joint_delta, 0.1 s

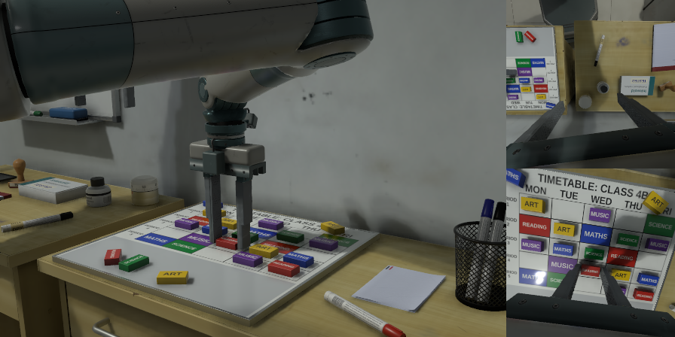R joints 100 45 -113 103 93 -73 -116, 602 -270 775, 0 0 -100, -13 -99 0, 50. L joints 106 17 -94 65 103 -97 48, 724 106 993, 0 0 -100, 0 100 0, 128. Torso joints 576. Base. Camera -201 -762 1107, 86 47 -22, 48 -88 -3

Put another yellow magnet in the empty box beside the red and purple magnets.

R509501504502508491498508 B500500500
